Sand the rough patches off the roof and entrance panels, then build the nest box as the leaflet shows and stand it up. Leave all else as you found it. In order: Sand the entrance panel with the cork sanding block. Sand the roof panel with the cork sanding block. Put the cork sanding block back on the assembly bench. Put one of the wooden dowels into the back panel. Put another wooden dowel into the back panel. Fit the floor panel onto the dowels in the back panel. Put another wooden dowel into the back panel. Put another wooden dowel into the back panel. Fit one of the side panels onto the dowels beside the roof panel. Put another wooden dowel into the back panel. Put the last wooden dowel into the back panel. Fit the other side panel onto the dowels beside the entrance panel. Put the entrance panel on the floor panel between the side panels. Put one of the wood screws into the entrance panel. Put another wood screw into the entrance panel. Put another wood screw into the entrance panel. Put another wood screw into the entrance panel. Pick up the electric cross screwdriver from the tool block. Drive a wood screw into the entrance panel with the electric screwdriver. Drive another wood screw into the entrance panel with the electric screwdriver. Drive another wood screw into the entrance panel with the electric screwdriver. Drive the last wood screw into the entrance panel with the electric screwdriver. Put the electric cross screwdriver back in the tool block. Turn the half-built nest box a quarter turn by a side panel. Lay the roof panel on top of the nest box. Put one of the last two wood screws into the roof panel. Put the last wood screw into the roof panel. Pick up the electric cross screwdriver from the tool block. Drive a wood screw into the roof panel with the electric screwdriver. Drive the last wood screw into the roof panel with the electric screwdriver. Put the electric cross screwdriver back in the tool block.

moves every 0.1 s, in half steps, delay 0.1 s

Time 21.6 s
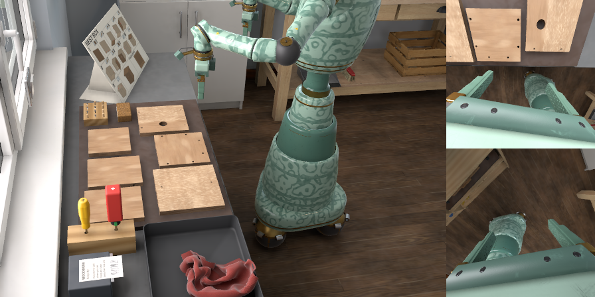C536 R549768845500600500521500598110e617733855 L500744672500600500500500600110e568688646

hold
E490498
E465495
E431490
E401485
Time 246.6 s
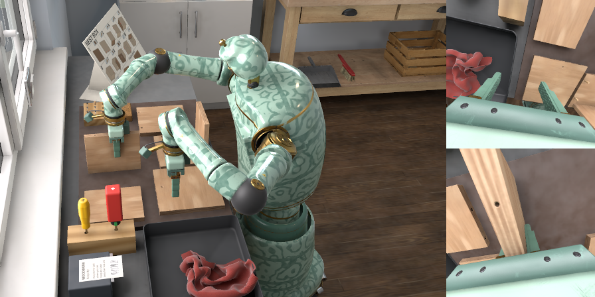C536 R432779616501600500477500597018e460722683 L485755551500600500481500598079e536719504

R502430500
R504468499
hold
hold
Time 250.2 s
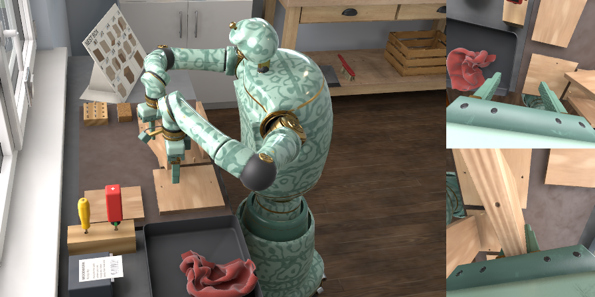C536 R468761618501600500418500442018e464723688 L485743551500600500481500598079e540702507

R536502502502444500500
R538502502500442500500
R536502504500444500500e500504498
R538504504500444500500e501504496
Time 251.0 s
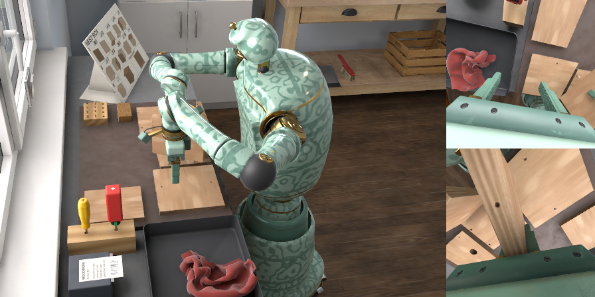C536 R483763618500600501489501401018e464727685 L485743551500600500481500598079e540702507

R534510501500446500500e502510492
R532518503500452500500
R520514502500470500500
hold
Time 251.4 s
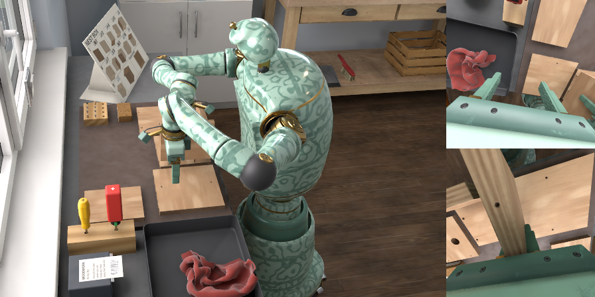C536 R489766618500600501520501402018e464730683 L485743551500600500481500598079e540702507

hold
R492504519502500500500
R485512533
R488516528502500502500e495502532
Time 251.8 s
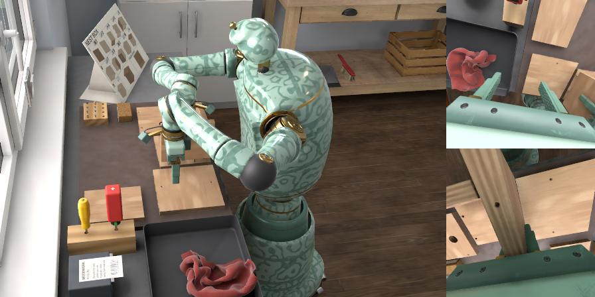C536 R487768622499600501523501403018e464732687 L485743551500600500481500598079e540702507

R495516511e497498514
R500518500e499506504
R500518500e502516502
R502520500e502518502
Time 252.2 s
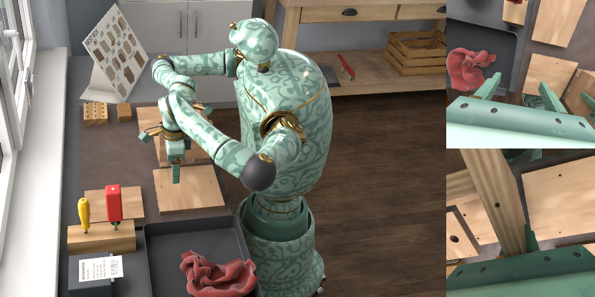C536 R487770623499600502523502403018e464732688 L485742551500600500481500598079e540702507

Re502516502
hold
hold
hold
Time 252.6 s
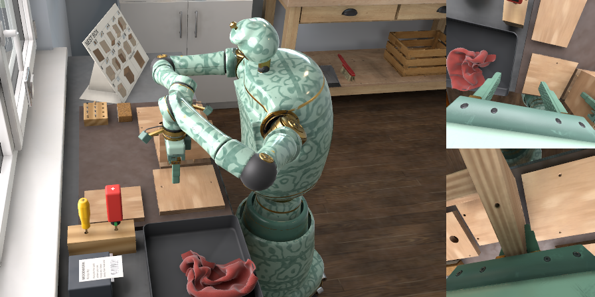C536 R487770623500600502523502403018e464732688 L485743551500600500481500598079e540702507

R500512500
R498490500500500500500 L500500500
hold
hold
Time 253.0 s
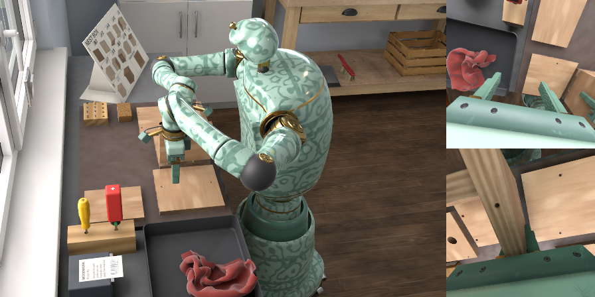C536 R486770623499600500523501403018e464733689 L485743551500600500481500598079e540702506

hold
hold
hold
R502498502
R502504502
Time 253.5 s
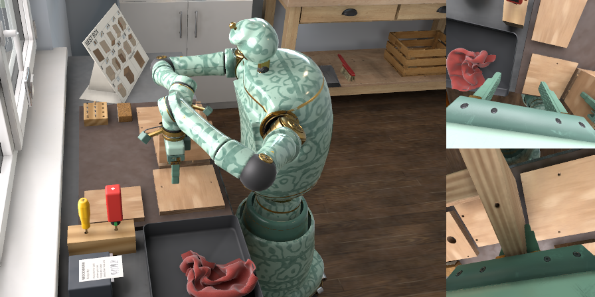C536 R486770623499600500523500403018e464733689 L485743551500600500481500598079e540702506

R502506502
R502506500
hold
hold
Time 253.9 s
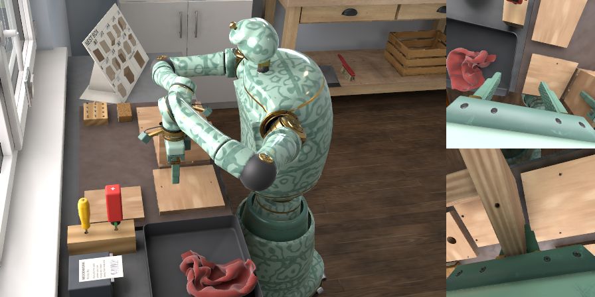C536 R486771623499600501523501403018e464733689 L485743551500600500481500598079e540702506

R502506502
R502508502
R502514502
R502520502
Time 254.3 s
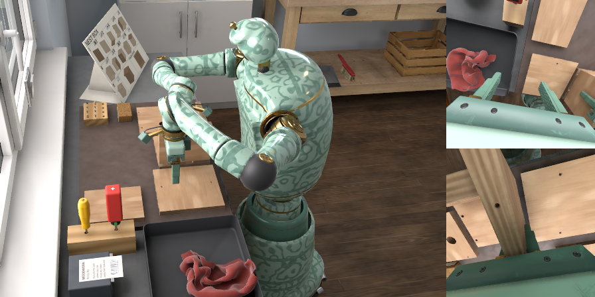C536 R486771623499600501523501403018e464733689 L485743551500600500481500598079e540702506

R502528502
R502532502
R500530502501500506500
R498528502499500512500
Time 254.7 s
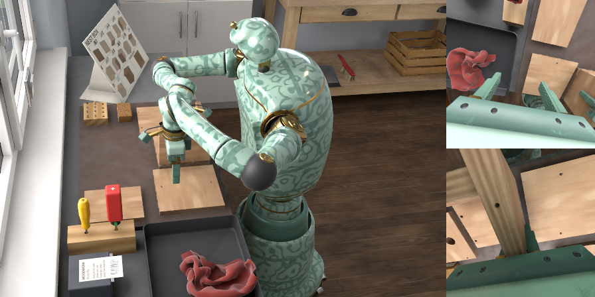C536 R486772623499600501523501403018e464734689 L485743551500600500481500598079e540702506

R498526502499500514500
R498526502500500510500
R502526502503500497500
R504524501507500485500
